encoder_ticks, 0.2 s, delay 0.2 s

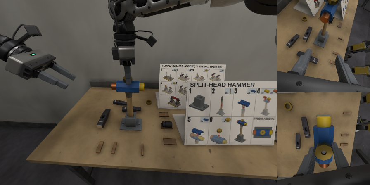R joints 136 10 -125 78 -40 81 142, 461 -46 294, 0 1 -100, -100 5 0, 36. L joints 75 44 -41 84 113 -100 133, 473 171 302, -5 -71 -70, -100 6 0, 55. Torso joints 330. Base. Head -12 35. Camera 126 -18 460, 80 -17 -57, -21 -98 0
3597,2159,622,2934,1594,2973,3667,36,2906,2549,1583,3009,3331,914,3566,55,330,0,0,2048,1911,2447

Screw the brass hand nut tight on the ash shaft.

3607,2149,605,2931,1612,2969,3759,50,2906,2549,1583,3009,3331,914,3566,55,330,0,0,2048,1913,2447
